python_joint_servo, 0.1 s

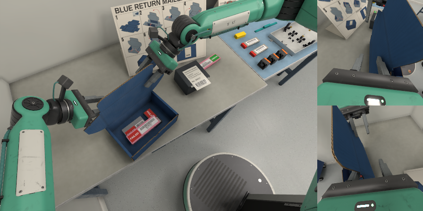R joints 76 28 -86 90 -90 38 -17, 664 53 195, 22 73 -64, 95 -30 -1, 53. L joints 79 42 -90 66 136 -72 -89, 693 213 183, -14 -75 -64, -98 18 0, 41. Torso joints 687. Base. Camera 392 295 690, 29 -35 -89, -75 -66 2
right.servo_j([1.319, 0.481, -1.509, 1.572, -1.572, 0.663, -0.291])
right.gripper.move(0.053)
left.servo_j([1.376, 0.732, -1.568, 1.153, 2.381, -1.265, -1.558])
left.gripper.move(0.041)
torso.move(0.687)
base.move(0.000, 0.000, 0.000)

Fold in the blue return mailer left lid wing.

right.servo_j([1.343, 0.488, -1.483, 1.529, -1.428, 0.804, -0.502])
right.gripper.move(0.056)
left.servo_j([1.369, 0.816, -1.573, 1.298, 2.360, -1.148, -1.460])
left.gripper.move(0.034)
